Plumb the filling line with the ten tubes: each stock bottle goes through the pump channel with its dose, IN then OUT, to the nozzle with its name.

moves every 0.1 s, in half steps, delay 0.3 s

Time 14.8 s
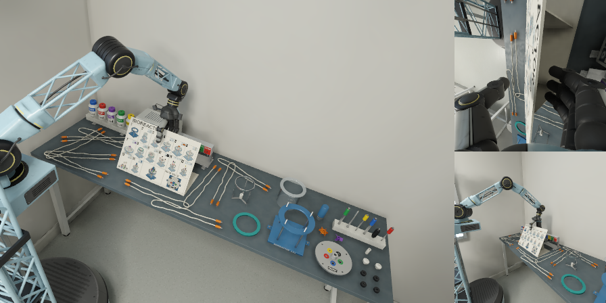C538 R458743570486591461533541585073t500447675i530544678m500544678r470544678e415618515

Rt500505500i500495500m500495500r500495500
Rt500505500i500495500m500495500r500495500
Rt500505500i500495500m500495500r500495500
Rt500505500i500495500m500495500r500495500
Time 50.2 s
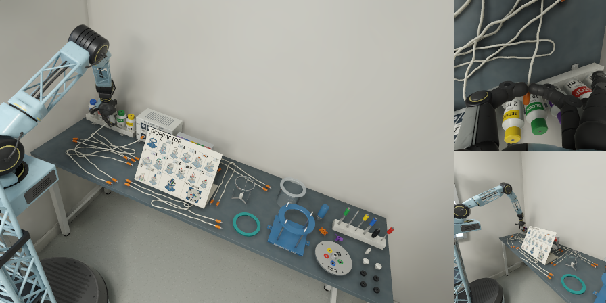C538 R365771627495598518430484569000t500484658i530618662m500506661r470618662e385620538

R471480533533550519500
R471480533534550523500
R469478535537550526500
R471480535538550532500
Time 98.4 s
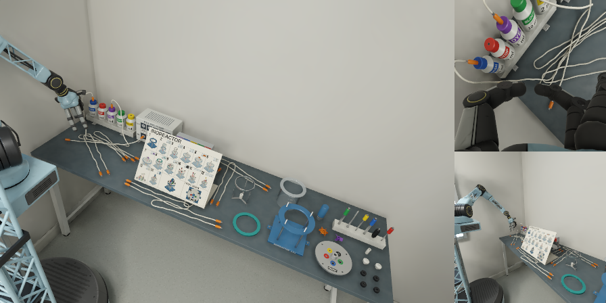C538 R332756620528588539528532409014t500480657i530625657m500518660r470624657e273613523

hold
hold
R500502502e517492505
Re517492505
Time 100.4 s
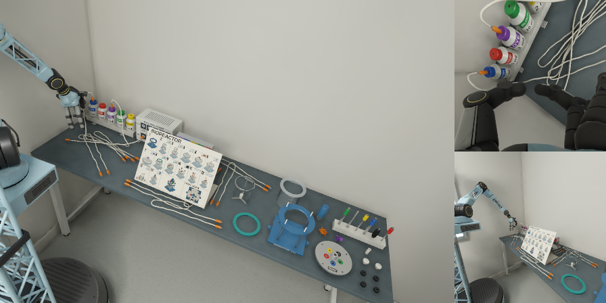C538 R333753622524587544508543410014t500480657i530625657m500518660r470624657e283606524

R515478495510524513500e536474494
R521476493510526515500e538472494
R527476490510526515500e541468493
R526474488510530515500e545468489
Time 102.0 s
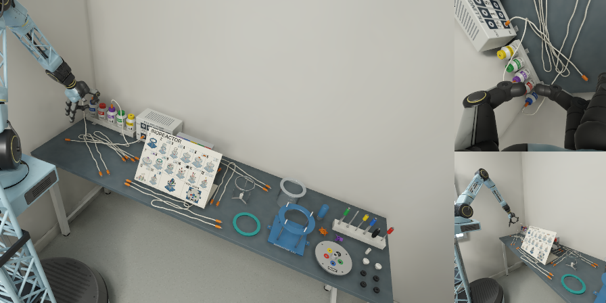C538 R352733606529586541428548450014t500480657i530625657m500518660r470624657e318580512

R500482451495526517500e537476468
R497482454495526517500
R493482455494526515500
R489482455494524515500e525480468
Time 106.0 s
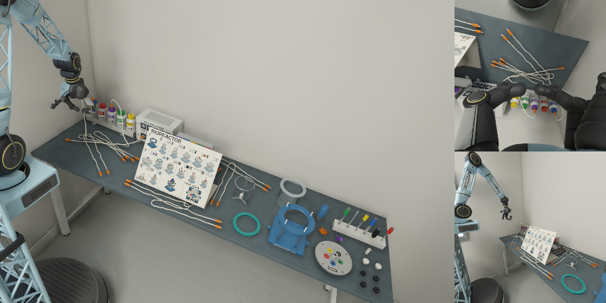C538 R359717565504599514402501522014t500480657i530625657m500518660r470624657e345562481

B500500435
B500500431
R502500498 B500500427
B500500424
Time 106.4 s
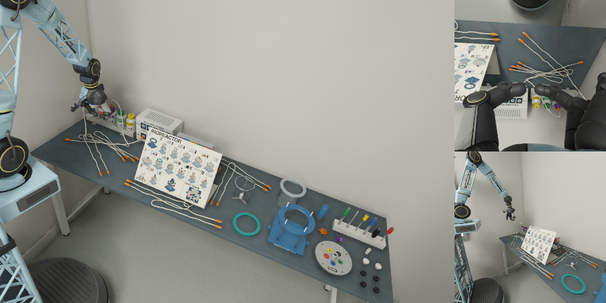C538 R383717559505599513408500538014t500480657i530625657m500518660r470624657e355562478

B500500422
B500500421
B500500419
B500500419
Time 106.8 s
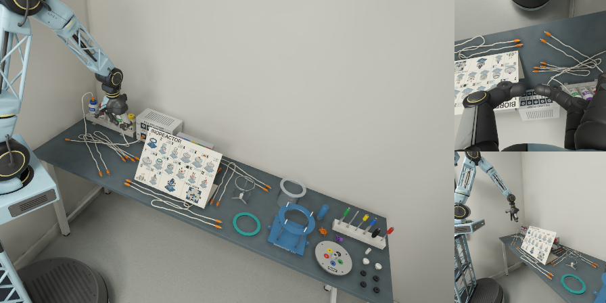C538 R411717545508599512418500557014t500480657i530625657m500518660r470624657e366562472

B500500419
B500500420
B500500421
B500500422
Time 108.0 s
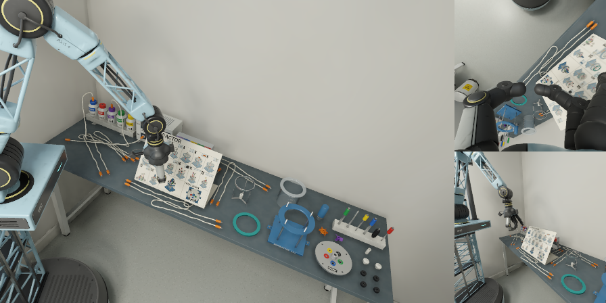C538 R470717469514599504472500596014t500480657i530625657m500518660r470624657e389562441

B500500463
B500500470
R498498500 B500500476
B500500482
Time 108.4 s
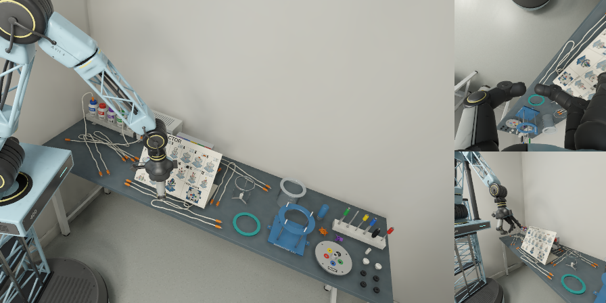C538 R475717450514599502486500599014t500480657i530625657m500518660r470624657e391562432

R498500502 B500500489
R500500502 B501500496
R500500502 B507500500
B517500500
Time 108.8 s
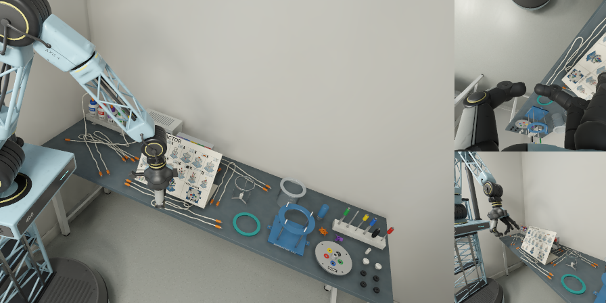C538 R476717440514599501493500600014t500480657i530625657m500518660r470624657e392562428

B528500500
B539500500
B549500500
B556500500
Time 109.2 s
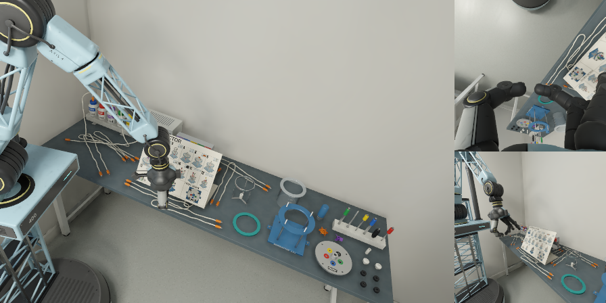C538 R481717439515599501493500600014t500480657i530625657m500518660r470624657e395562427

B562500500
B566500500
B567500500
B567500500
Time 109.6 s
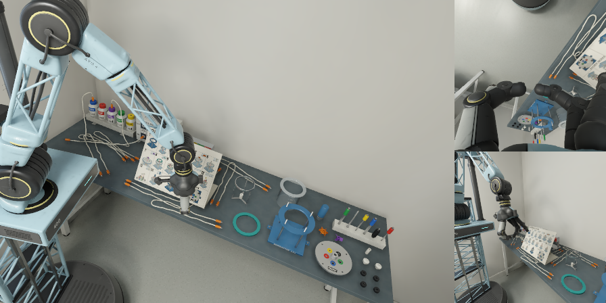C538 R502717436514599501493500600014t500480657i530625657m500518660r470624657e414562424

B565500500
B560500500
B553500500
B545500499
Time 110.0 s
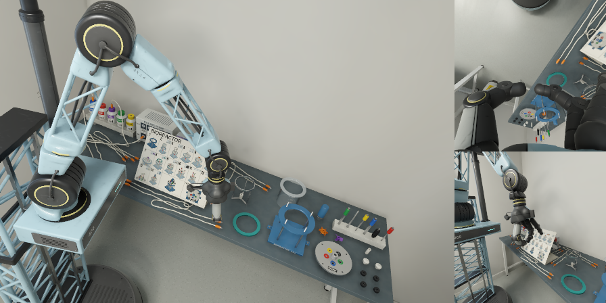C538 R531717433514599501493500600014t500480657i530625657m500518660r470624657e443562421

B536500499
B526500500
B514500500
B504500501
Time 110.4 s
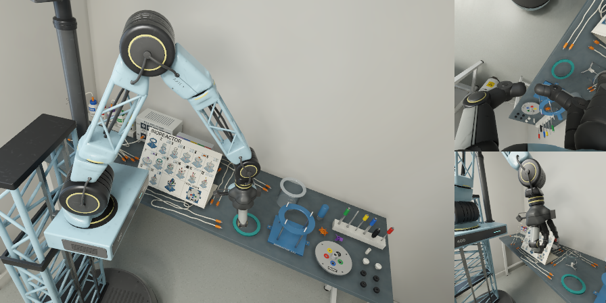C538 R550717430514599501493500600014t500480657i530625657m500518660r470624657e466562418

B500500506
B499500512
B500500519
B500500525
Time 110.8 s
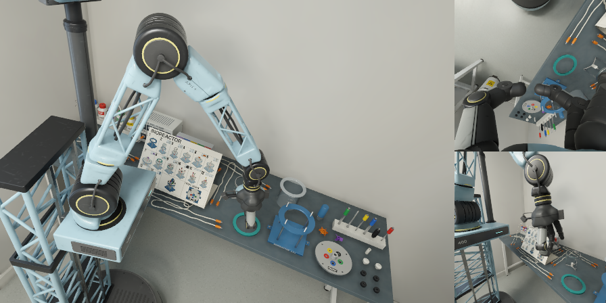C538 R557717429514599501493500600014t500480657i530625657m500518660r470624657e473562417

B500500531
R500500502 B499500537
B500500542
B500500548
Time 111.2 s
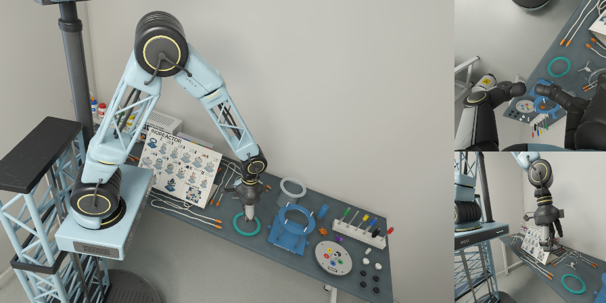C538 R556717438514599502487500599014t500480657i530625657m500518660r470624657e472562419

B500500553
B500500558
B500500562
B500500566
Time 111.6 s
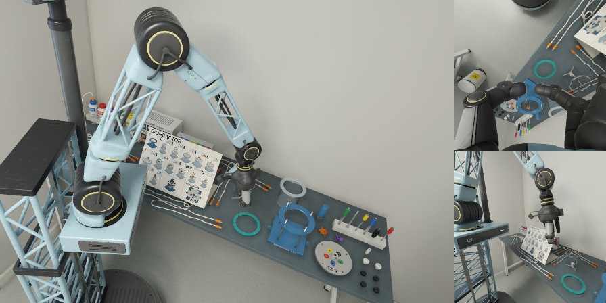C538 R551717456514599504474500597014t500480657i530625657m500518660r470624657e471562427

R498500500 B500500569
B500500572
B500500575
B500500578
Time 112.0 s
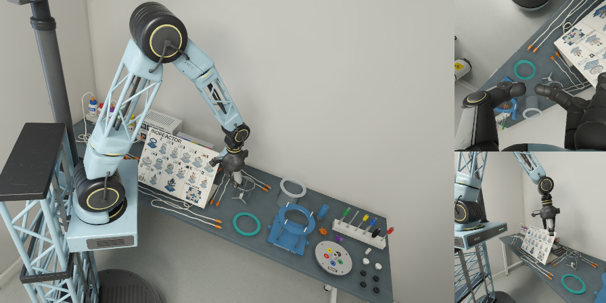C538 R542717478513599506459500591014t500480657i530625657m500518660r470624657e468562437

B500500580
B500500581
B500500581
R500500500 B500500582
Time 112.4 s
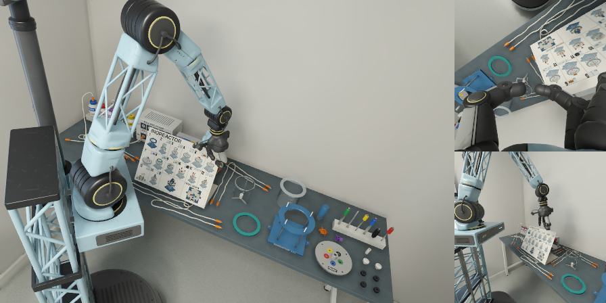C538 R522717508511599509437500578014t500480657i530625657m500518660r470624657e461562448

B500500582
B500500581
R500498500 B500500579
B500500578
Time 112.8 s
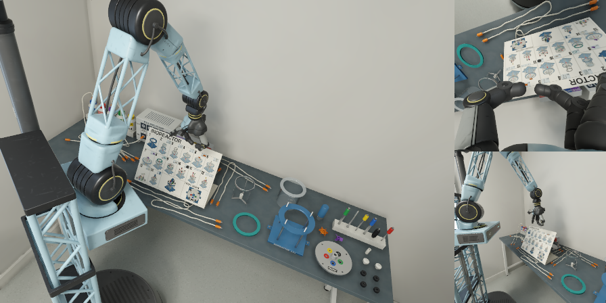C538 R499717529509599511422500563014t500480657i530625657m500518660r470624657e451562458

B500500576
B500500573
B500500569
B500500566
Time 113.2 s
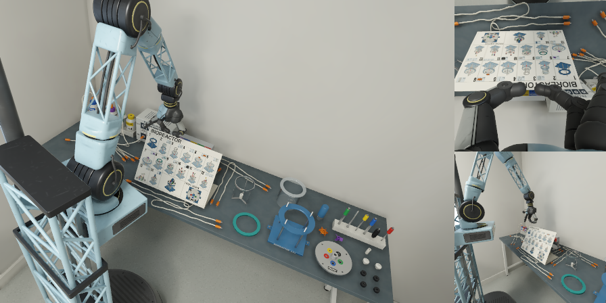C538 R465717547506599513408500540014t500480657i530625657m500518660r470624657e439562466

B500500562
B500500558
R502500500 B500500553
B500500548
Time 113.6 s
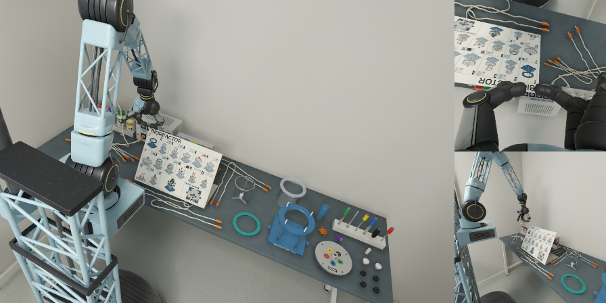C538 R440717554503599514403500523014t500480657i530625657m500518660r470624657e428562470

B500500542
B500500537
R502500500 B500500531
B500500525
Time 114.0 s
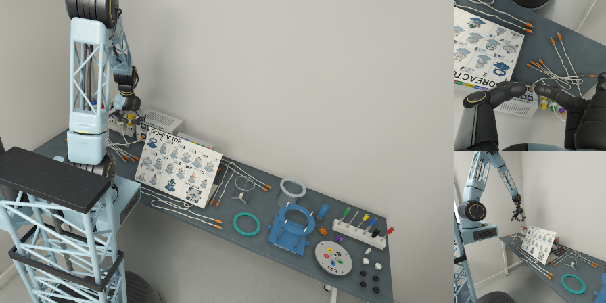C538 R415717557501599514400500505014t500480657i530625657m500518660r470624657e418562471

B500500519
B500500512
R502500500 B500500506
hold
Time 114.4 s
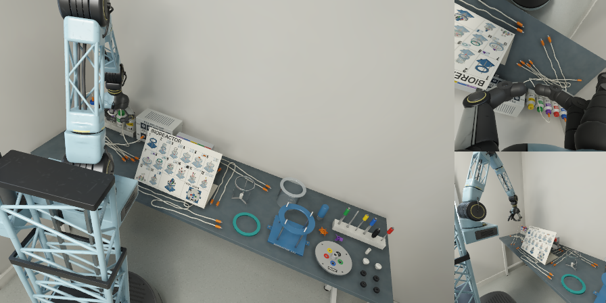C538 R403717556499599514400500497014t500480657i530625657m500518660r470624657e413562471

hold
R485510508500492498500
R470522517498484498500
R456536527495478497500
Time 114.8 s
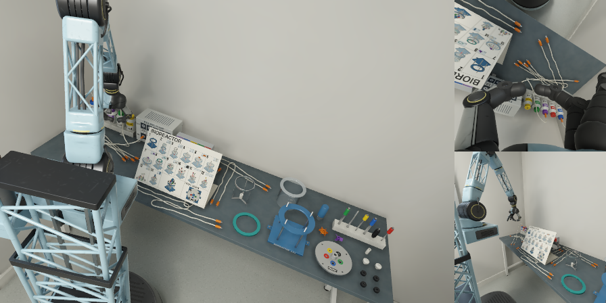C538 R400717556499599514400500495014t500480657i530625657m500518660r470624657e411562471

R447544533495472497500
R433550537497466496500
R428554542497462496500
R424558545495462497500
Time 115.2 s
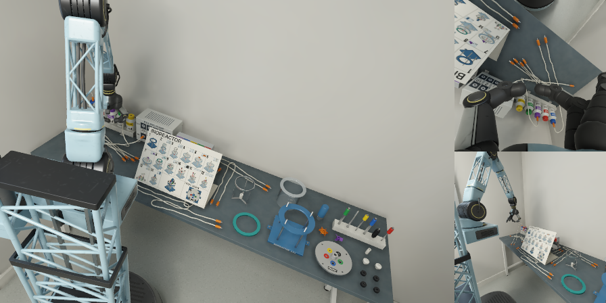C538 R394723560499599512402502482014t500480657i530625657m500518660r470624657e409564478

R424558545495462497500
R424558545496460499500
R424558545496460499500
R424558545496460499500e467562568
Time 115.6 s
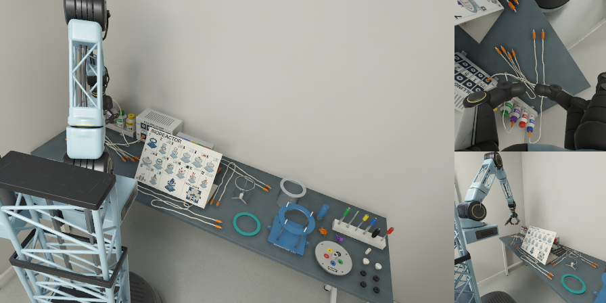C538 R378734570500600508410503456014t500480657i530625657m500518660r470624657e404574495

R422558545496460499500e466566564
R424558543496462501500e469570562
R426558544496462501500
R426556544496460501500
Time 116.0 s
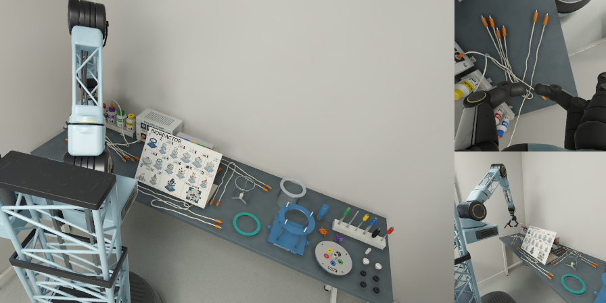C538 R362747579500600504427503431014t500480657i530625657m500518660r470624657e397587511

R424556545496460501500
R424558545496460503500
R424558545496462503500
R426558546496462503500
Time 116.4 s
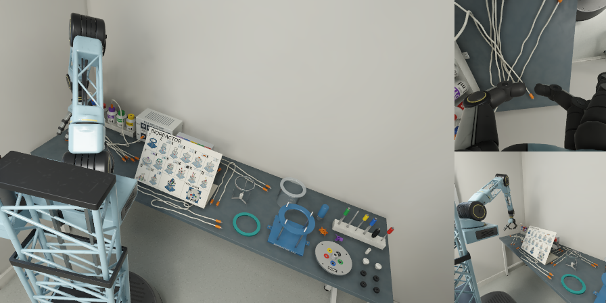C538 R348758588500600500447500415014t500480657i530625657m500518660r470624657e391603524

R426558544496462503500
R433552539498466502500
R445544533498472502500
R459534523499478504500
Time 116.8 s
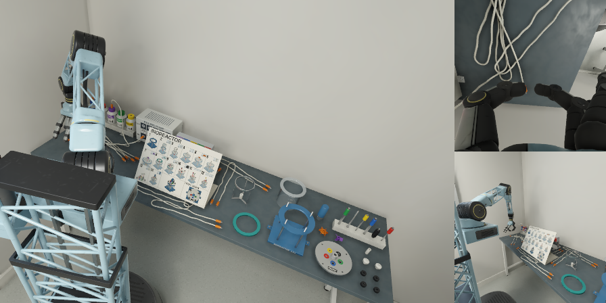C538 R329772599500600495478495403014t500480657i530625657m500518660r470624657e385623535

R472528517500484502500
R485516508500492502500
hold
hold
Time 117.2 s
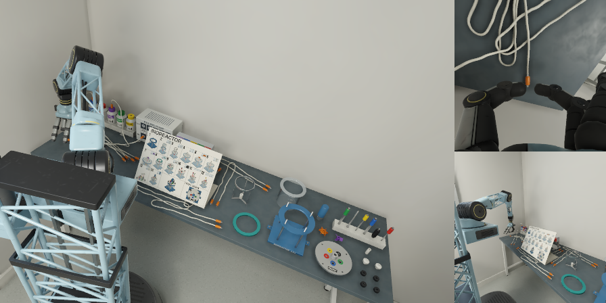C538 R318781605500600492498492400014t500480657i530625657m500518660r470624657e380641541

hold
R500514498502500500500
R501532496
R503546493
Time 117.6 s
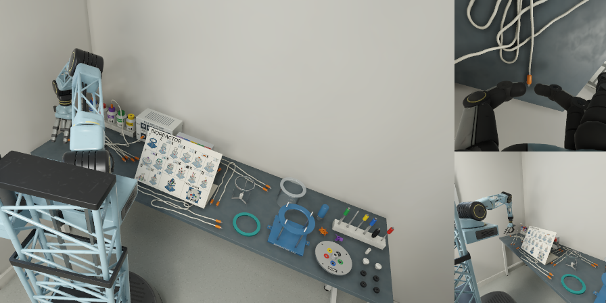C538 R317782606500600492500492400014t500480657i530625657m500518660r470624657e379644542

R505548495
R503546495
R502540498
R500530500502502500500
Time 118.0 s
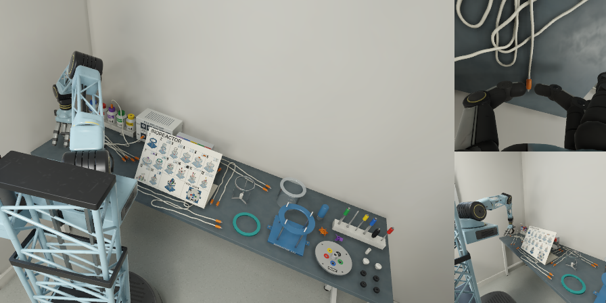C538 R317790605500600493500493400014t500480657i530625657m500518660r470624657e378648543

R502522500t500501500m500499500
R502514500t500504500m500496500
R502510500
Rt500504500m500496500
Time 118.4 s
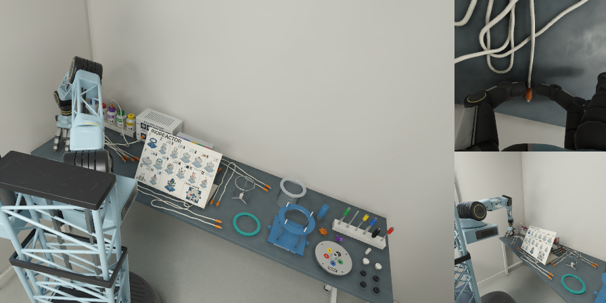C538 R318798605500600494499494400014t500480657i530625657m500518660r470624657e376654544

R500502500t500503501m500495501
Rt500503501
Rt500503501m500495500
R500504498t500503500m500494499
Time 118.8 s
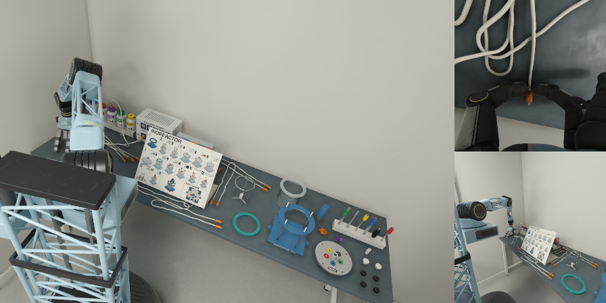C538 R318799605500600494499494400006t500484657i530625657m500514660r470624657e376655544

Rt500501500i500499501m500496498r500500501
Rt500502498i500495504m500494496r500497503
Ri500494505m500494496r500495505
Ri500493506r500493506
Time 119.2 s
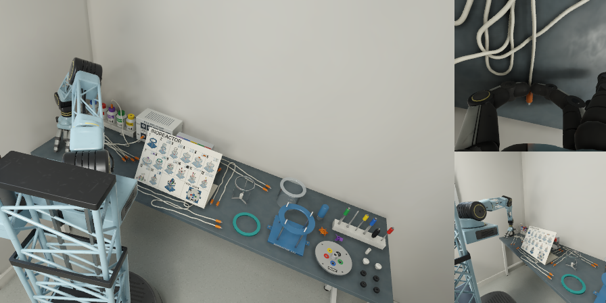C538 R318799605500600494499494400001t500486658i530625657m500511661r470624657e376655544

Rt500503499i500495504r500493505
R500500498i500495504r500497502
R500490498i500497502r500498501
R500476500i500500501
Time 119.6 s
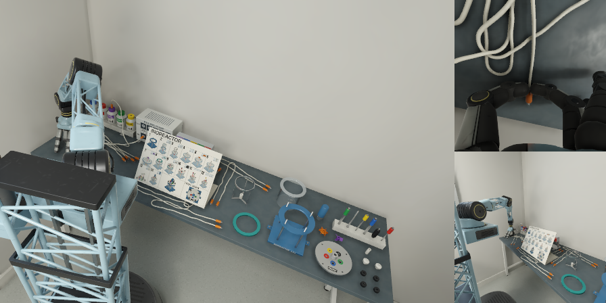C538 R318799605500600494499494400000t500486657i530619662m500510660r470619662e376655544

R502456500i500501499r500501500
R502446500i500502499
R500462500
R500484500i500501499r500502498
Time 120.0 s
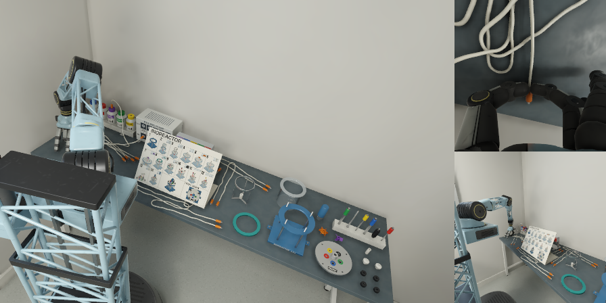C538 R318796605500600494499494400000t500486657i530616664m500510660r470616664e376653544

Ri500501499
R500500500
R502498500i500500499
R508482501500504500500e501482496
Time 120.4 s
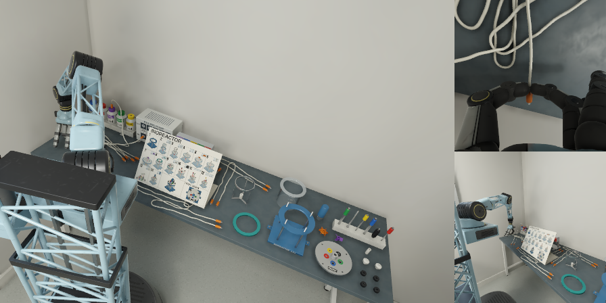C538 R318790605500600494499494400000t500486657i530617663m500510660r470618663e378648543

R518464501502510502500e511460492
R531444501502516502500e522442488
R545438501502520502500
R563436504504530501500
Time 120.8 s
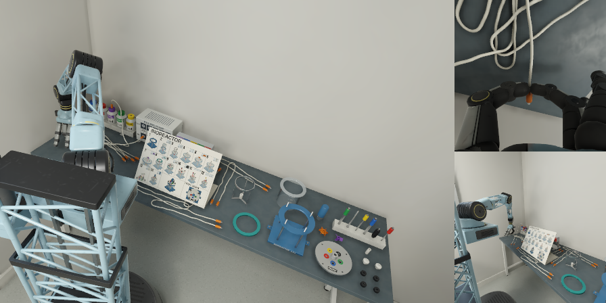C538 R319788605500600494498494400000t500486657i530617663m500510660r470616665e378646542

R584442503504542501500
R596448503507548503500
R602460502507550503500i500500501m500493497
R602474502505550503500t500504498m500493496
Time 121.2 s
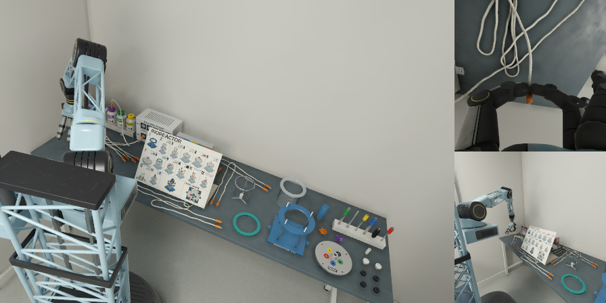C538 R330775605498600498478497402000t500486657i530617662m500510660r470616665e384632539

R604488503503552506500i500498502m500492496r500504497
R606502503503554506500t500505498i500497502m500491495
R608512503505552507500i500497502r500503498e539476492
R606516503505552507500t500506497m500490494
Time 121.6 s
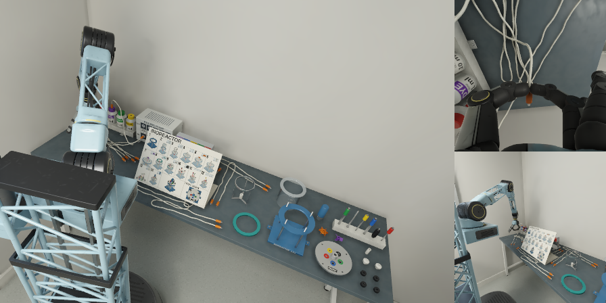C538 R351767606495600504444500417000t500486657i530618663m500509660r470616665e395617534

R606518503504554510500i500499501
R606518503504554510500t500507497i500498501m500489494
R608518503504552510500t500507496m500488493r500499501
R606516501504552512500i500498501m500487493
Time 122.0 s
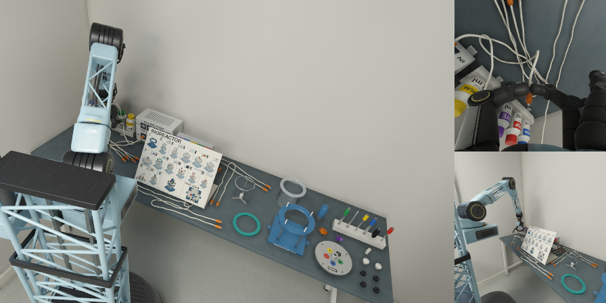C538 R371769606492599509419499442000t500487657i530615665m500509660r470619662e405611532

R606518503502552514500t500507496i500499501m500488493
R608518503502552514500t500505497m500492495
R606518503502550514500t500503499i500501500m500495498r500500499
R600526502502548514500i500503498r500502498
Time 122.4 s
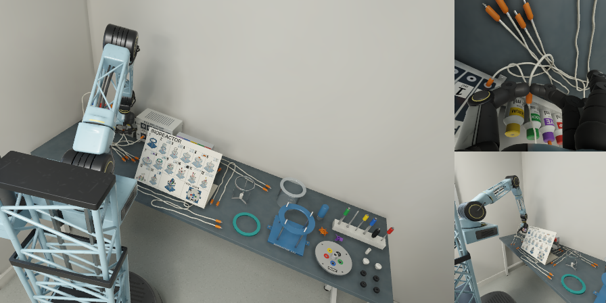C538 R397774607488598517402491483000t500487657i530613666m500508660r470618663e418610533

R590538506500544514500
R558554509500526510500i500503497m500494497r500505496
R524564510501510504500i500503498
R505560507
